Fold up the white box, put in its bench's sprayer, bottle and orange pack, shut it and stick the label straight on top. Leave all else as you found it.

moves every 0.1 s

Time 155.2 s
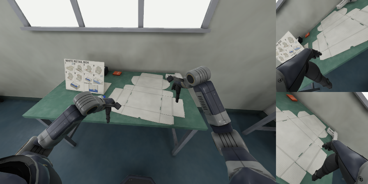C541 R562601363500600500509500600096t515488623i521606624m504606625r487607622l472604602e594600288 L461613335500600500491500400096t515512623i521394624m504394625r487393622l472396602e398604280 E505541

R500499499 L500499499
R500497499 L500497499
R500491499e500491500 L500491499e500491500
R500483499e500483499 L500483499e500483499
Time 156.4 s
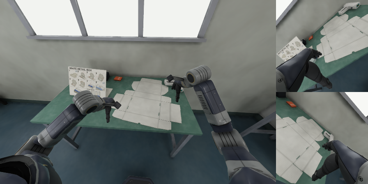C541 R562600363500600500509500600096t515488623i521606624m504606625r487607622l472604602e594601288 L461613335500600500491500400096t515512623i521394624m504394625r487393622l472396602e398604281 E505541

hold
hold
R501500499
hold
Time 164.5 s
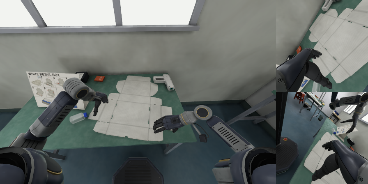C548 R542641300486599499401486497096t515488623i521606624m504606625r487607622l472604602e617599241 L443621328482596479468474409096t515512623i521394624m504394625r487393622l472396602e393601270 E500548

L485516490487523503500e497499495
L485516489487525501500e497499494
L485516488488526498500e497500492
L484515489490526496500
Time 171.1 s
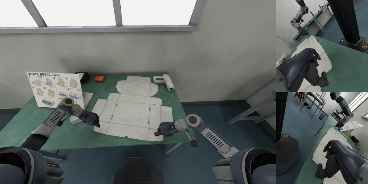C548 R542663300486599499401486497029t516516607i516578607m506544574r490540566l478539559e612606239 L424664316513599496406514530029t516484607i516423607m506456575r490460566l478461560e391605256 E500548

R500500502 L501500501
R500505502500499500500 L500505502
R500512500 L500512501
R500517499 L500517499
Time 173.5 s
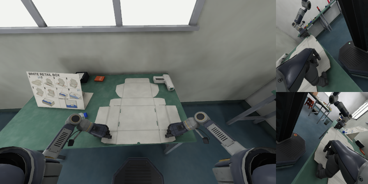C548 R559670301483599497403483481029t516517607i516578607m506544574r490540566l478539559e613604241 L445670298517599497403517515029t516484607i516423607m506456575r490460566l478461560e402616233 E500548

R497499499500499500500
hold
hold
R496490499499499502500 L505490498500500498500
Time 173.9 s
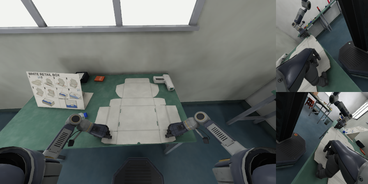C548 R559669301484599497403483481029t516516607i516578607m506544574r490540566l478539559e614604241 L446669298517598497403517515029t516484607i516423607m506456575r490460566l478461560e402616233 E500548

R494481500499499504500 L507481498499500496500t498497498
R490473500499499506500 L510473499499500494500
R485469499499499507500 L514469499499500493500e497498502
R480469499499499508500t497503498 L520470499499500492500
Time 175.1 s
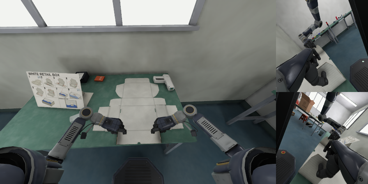C548 R529651300462591482411459481028t514517606i516578607m506544574r490540566l478539559e610608250 L476651298539591484410541514028t516483606i516423607m506456575r490460566l478461560e406621241 E500548

R470516498492497503500 L530516499493503497500t501504501
R474520497492497502500t501497500 L526520499493503498500
R478524498493496501500t502498500e483509522 L522524499492503498500
R483529499493496501500e483508522 L517529500492503498500
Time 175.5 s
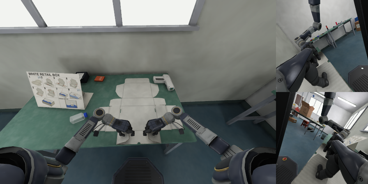C548 R518661299462587469413455481031t515514607i516578607m506544574r490540566l478539559e603613261 L487661298541587471412546513031t516485607i516423607m506456575r490460566l478461560e412624250 E500548

R488530500492497501500t501500499 L512529501493504498500t500500499
R494518499t501500499 L506518500496502499500
R498507497t499500499 L501505498500500501500t499499499
R502491497505501499500 L497489497505498501500t497500499e494500490
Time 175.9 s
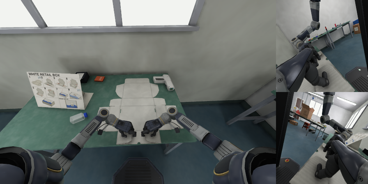C548 R517665299464586465412456482030t517516607i516578607m506544574r490540566l478539559e599615266 L489665298539586467412545513029t517484607i516423607m506456575r490460566l478461560e414625255 E500548

R507472497508503499500t498500499 L491471498508496501500t498500499e489498482
R517459498510505499500 L482459498510495502500t498500499e485494479
R526459499511505497500 L474459497510495504500t499500500
R533465505510507496500t499500500 L466465502509493505500t501500500
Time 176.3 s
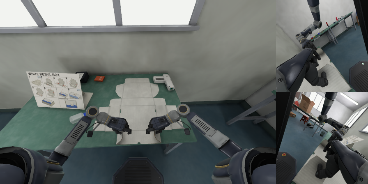C548 R526649300465592482409462482029t516517607i516578607m506544574r490540566l478539559e608609257 L479648299536592483408538513029t515484607i516423607m506456575r490460566l478461560e408622246 E500548

R538471513508510495500t499500500e520480478 L462472510508491506500t501500500
R539479520507513494500t501500500e516481483 L460480518507488506500
R537487527506514494500t501500500e512486488 L461487525506486506500
R530496534504514494500e506491501 L468496533503485506500
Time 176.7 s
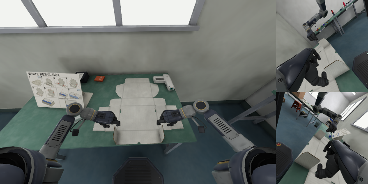C548 R543641311472596498404472497029t516516607i516578607m506544574r490540566l478539559e615602248 L462641309529596499404529497029t516483607i516423607m506456575r490460566l478461560e402618241 E500548

R522503541502514495500e502495514 L475504540501486505500
R516510546500513496500e499497523 L481510545500487504500
R513513548500512497500e496499527 L485513547500488503500
R512513547500512497500e494499528 L486513547500488503500
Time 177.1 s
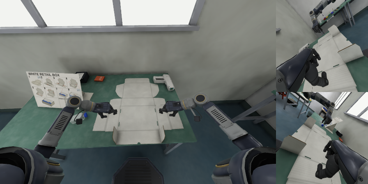C548 R550646332477597502404477516029t516516607i516578607m506544574r490540566l478539559e615600257 L453645329523597503405523479029t516483607i516423607m506456575r490460566l478461560e399615250 E500548

R511513546500512497500e493498529 L486513546500488503500
R511513546500512497500e492497530 L487513545500488503500
R511513546500512496500e491497530 L487514546500488504500
R511513547500513496500e488497531 L486514547500487504500
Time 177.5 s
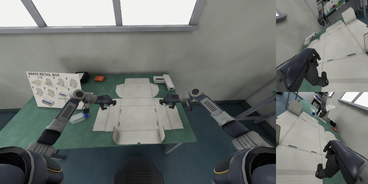C548 R555651353483598505408482534029t516516607i516578607m506544574r490540566l478539559e612599270 L447651350517598506410518461029t516483607i516423607m506456575r490460566l478461560e399611263 E500548

R511514547500513497500e486495532 L486513547500487503500
R511515547500511497500e483494532 L487515546500489503500
R510516545500510497500e479496534 L488517544500490503500
R507517536500507498500e477498531 L491517536500493502500
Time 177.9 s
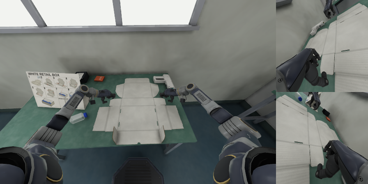C548 R560658373487599506414486549029t516516607i516578607m506544574r490540566l478539559e604597284 L441658370512599507417514447029t516483607i516423607m506456575r490460566l478461560e402606277 E500548

R505517527e476499526 L494516527501497501500
R503512516e481499519 L497512516
R501507508 L498508508
R501503503
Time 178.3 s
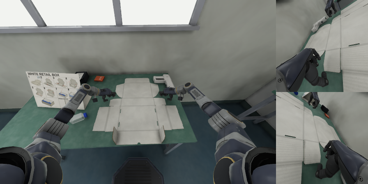C548 R561663380488599506414486550029t516516607i516578607m506544574r490540566l478539559e596596292 L440663377512599507417514446029t516483607i516423607m506456575r490460566l478461560e406604285 E500548

hold
hold
hold
R500499498 L500500499500499500500
R500501497501501500500 L500501498
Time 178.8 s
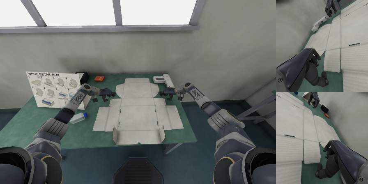C548 R561663380488599507414486550029t516516607i516578607m506544574r490540566l478539559e596596293 L440663377512599508418514445029t516483607i516423607m506456575r490460566l478461560e407604286 E500548

R500507497 L500508498
R500514498 L500515498
R500517499 L501517499
R499517498 L501516499
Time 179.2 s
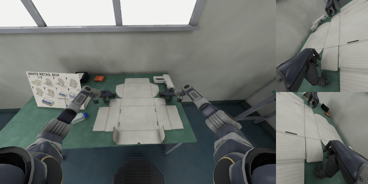C548 R561669380488599507415486550029t516516607i516578607m506544574r490540566l478539559e594599293 L440669377512599508418514445029t516483607i516423607m506456575r490460566l478461560e409606286 E500548

R497509498 L503509499501500499500
R494502498501500501500 L506501499
R491501498501500502500 L509500499501500498500
R491500499501500502500 L508499500501500498500
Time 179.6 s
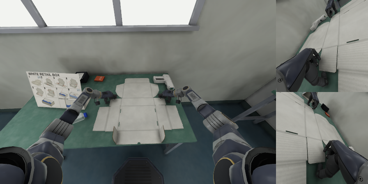C548 R559670380487599508415485550029t516517607i516578607m506544574r490540566l478539559e592600293 L442671377514599509418516445029t516483607i516423607m506456575r490460566l478461560e410607287 E500548

R494494499501500502500 L505493499501500498500
R495487498501500503500 L505486499502500498500
R493478498502500504500 L506478499502500497500e493497496
R490473497503500505500t502502499 L509473498503500495500t502498499e492497495
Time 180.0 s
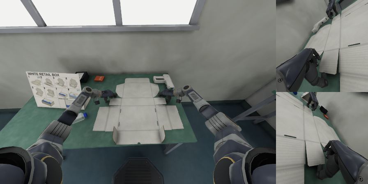C548 R558666380484598510416481550031t515515608i516578607m506544574r490540566l478539559e595600290 L443666377516598511418519445030t514485607i516423607m506456575r490460566l478461560e408607284 E500548

R486471497503499506500e509496494 L513470498504500494500
R482471498503499506500t503503499e507497495 L517471499503500494500t503497499
R477474498503500507500e504500495 L522474499503500494500
R473478498503500507500t504503499 L526478499503500494500t504498499
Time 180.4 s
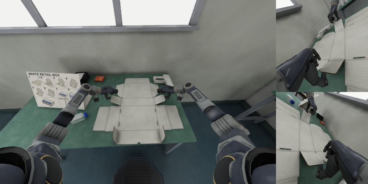C548 R552653381476596515417471549030t515516607i516578607m506544574r490540566l478539559e599599288 L449653378524596516420529447029t515484607i516423607m506456575r490460566l478461560e406607282 E500548

R469483498503500506500 L529483499503500494500
R467490498503500505500 L531489500503500494500
R466499498502500505500 L533498500503500495500
R465508498502500504500t502498501 L534507500502500496500
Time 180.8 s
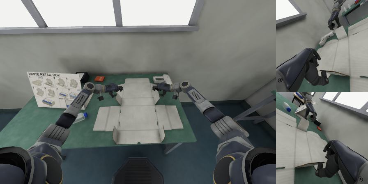C548 R540646381469593519420463547025t517521605i516578607m506544574r490540566l478539559e598601288 L461646379531593521423537448025t517480605i516423607m506456575r490460566l478461560e408609283 E500548

R466516498502500503500t501496501e487513501 L534515500502500497500t501504501
R468520499502500504500t500494502e486514501 L532521500502500497500t500507502
R470514498503500504500t499497501e485512501 L529514500503500496500t499504501
R472515495503500503500e483512501 L527514497503500497500
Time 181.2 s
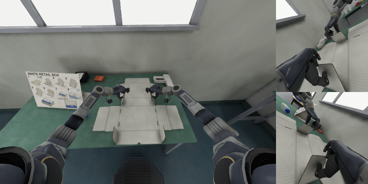C548 R525653379464591521422458546029t518516607i516578607m506544574r490540566l478539559e592606287 L475652378535591523425542449029t518484607i516423607m506456575r490460566l478461560e415613281 E500548

R476519496502500503500t499498500 L524518497502500498500
R480523498t499499500 L520524499502500498500t499500500
R485528499501500502500 L515528500502500498500
R490528499502500502500 L511528500501500498500
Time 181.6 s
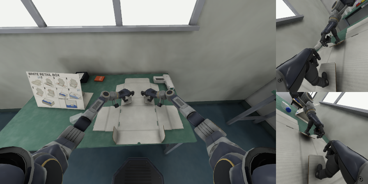C548 R516663379461589523423455545031t516515607i516578607m506544574r490540566l478539559e583611288 L485663378538589525426546451030t516485607i516423607m506456575r490460566l478461560e422617282 E500548

R495517498 L506517499501500498500
R499507498t500501499 L501505498500500500500t500499499e500500501
R503491500499500499500 L497490500499500501500e489496501
R509472501498500498500e521486502 L491471500498500503500t502500500
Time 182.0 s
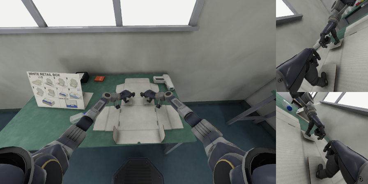C548 R516664379462590523422456545029t515516607i516578607m506544574r490540566l478539559e583612289 L485664379537589525426545451029t515484607i516423607m506456575r490460566l478461560e422617284 E500548

R518458500498500497500e528478503 L481458499497500504500
R526457496498500496500e529475503 L473457495497500504500
R533463492497497494500e527475501 L467463490497503506500
R539471488496494492500e524476500 L462471486496506507500
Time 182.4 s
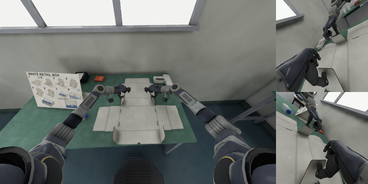C548 R527647378468593519419463545029t516516607i516578607m506544574r490540566l478539559e596601289 L474647377531593520422537450029t516484607i516423607m506456575r490460566l478461560e411610283 E500548

R542481483495491492500e523479496 L459480481495508508500
R543488477495490492500e521483493 L459488475495510508500
R541498471497490493500e518491486 L461499469496510507500
R538507467498491495500e515499481 L463508465497510505500
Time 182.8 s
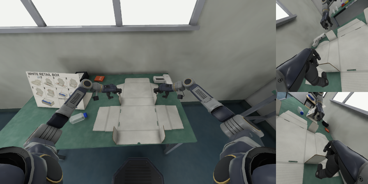C548 R546642368478597510410476535029t516516607i516578607m506544574r490540566l478539559e606594283 L456642366522597511412524459029t516484607i516423607m506456575r490460566l478461560e401605278 E500548

R535514465498491496500e513503478 L466514463498509504500
R534517465498491496500e511504478 L467517463498509504500
R534518465499492496500e510505477 L468519463498509503500
R534519466499492497500e509504477 L468519464499508503500
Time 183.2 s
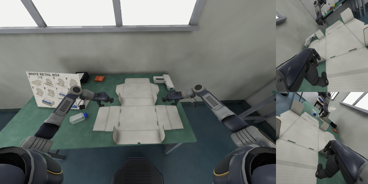C548 R562649353483598506405482524029t516516607i516578607m506544574r490540566l478539559e612597272 L441649350517598506406518471029t516484607i516423607m506456575r490460566l478461560e396607266 E500548

R534520468499492497500e507503480 L468520465499508503500
R534522471498494497500e505503484 L467522469499507503500
R530522481499496498500e501503492 L470523480499504502500
R524521492 L476521491499502501500
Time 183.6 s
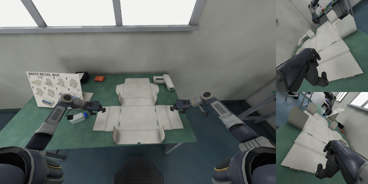C548 R576659341486599503402486515029t516516607i516578607m506544574r490540566l478539559e614598265 L427659337514599504403515479029t516484607i516423607m506456575r490460566l478461560e395609258 E500548

R516515498 L484515497
R509509500 L491509499
hold
R501500499
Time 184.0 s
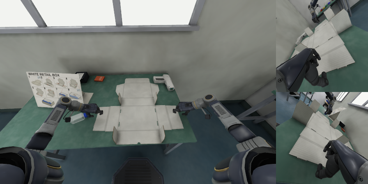C548 R581664341486599503402486515029t516516607i516578607m506544574r490540566l478539559e613599265 L422664336514599503403514480029t516484607i516423607m506456575r490460566l478461560e395609258 E500548

hold
L500500499
hold
hold
R500500500 L500500501
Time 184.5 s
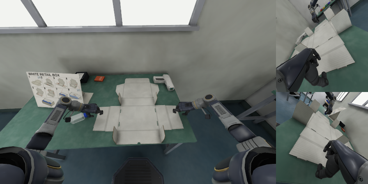C548 R582664341486599503402486515029t516516607i516578607m506544574r490540566l478539559e613599265 L422664336514599503403514480029t516484607i516423607m506456575r490460566l478461560e395609258 E500548

R500501500499499500500 L500501502
R500507500 L500507501
R501514500 L500514500
R500518499 L500517499
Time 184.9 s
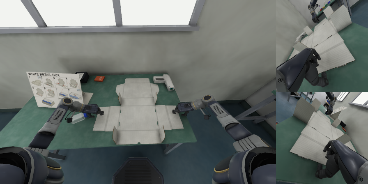C548 R582668341486599501402486514029t516516607i516578607m506544574r490540566l478539559e612600267 L422668337514599503403514480029t516484607i516423607m506456575r490460566l478461560e396610259 E500548

R499516499 L500516499
R497509499 L503509499
R494502499501500501500 L507502499500500499500
R491502499500500503500 L509501499500500497500
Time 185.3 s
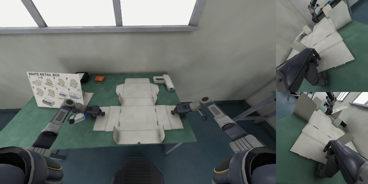C548 R580671342486599502402485514029t516517607i516578607m506544574r490540566l478539559e610602268 L423671338515599503403515480029t516484607i516423607m506456575r490460566l478461560e398611260 E500548

R491500499500500504500 L509499500500501497500
R493494499500500504500e501500498 L506493500501501496500
R495486498501500505500e504497497 L504485499501500495500t500499500
R493476498501500506500t500501500e505497495 L507476499501500494500
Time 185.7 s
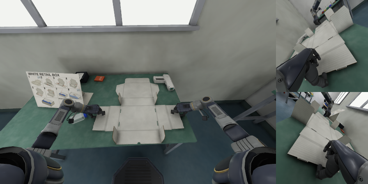C548 R578667341480598503403480514031t516515607i516578607m506544574r490540566l478539559e611602266 L425667337520598504404520480031t516486608i516423607m506456575r490460566l478461560e398612259 E500548

R489470498501500507500e504497495 L511470498502500493500t500497499
R482469498501500506500t500503499e504497495 L518469499501500494500
R476471498t500504498 L524472499t501496498
R470477498499500500500 L530477500500500500500t501495498e499499500
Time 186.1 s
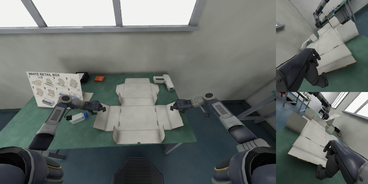C548 R572654342475597504404475515031t515515607i516578607m506544574r490540566l478539559e613600264 L432654338525597506405525480030t515485607i516423607m506456575r490460566l478461560e397611258 E500548

R465483499499499498500t501504498 L535483500499500502500e499499502
R461490498499499497500t501504499 L538490500498500504500
R466497499499500496500 L533497500498500504500t501499499
R496505499t501500500 L503504500499501502500
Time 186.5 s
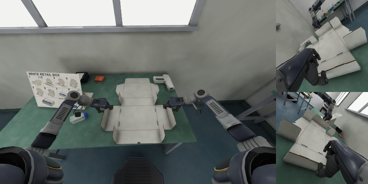C548 R559649341482598503403481514026t517520605i516578607m506544574r490540566l478539559e613599266 L444649338519598504404519480025t516480605i516423607m506456575r490460566l478461560e397610260 E500548

R529512500e502498498 L471511498t501501500
R541522500t500497501e500500498 L459521498500500499500t501503501
R538530500500500502500e496505502 L462529498500500498500t501504501
R526537499t499497501e492510506 L473537498500500498500
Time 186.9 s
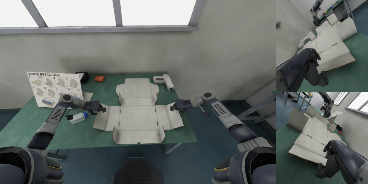C548 R576659342480598503403480515029t517517606i516578607m506544574r490540566l478539559e613599265 L428659338520598504404520480028t517483606i516423607m506456575r490460566l478461560e396610259 E500548

R515538499500499502500e489511508 L485538498
R500522498501499504500 L500522498501500496500t500501500
R488504498501500507500i501496500 L512505498502500492500i501504500
R484494498501500511500i501495500 L517494498503500489500t500499500i501505500
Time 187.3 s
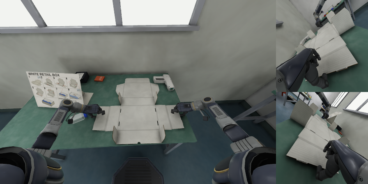C548 R577666341474596504405474515034t515511609i516575607m506544574r490540566l478539559e610603267 L426666338526596506406527480033t516489608i517425607m506456575r490460566l478461560e398612259 E500548

R483491498502499513500t500503499i500495500 L518491499502501487500t500497499i501505500
R484490498502499514500t501504499i500495500 L515490499502501487500t500496499i500505500
R491488499502500513500i501495500 L508489499503500488500i500505500
R496492498501500508500i501495500 L504492498502500492500i500505500
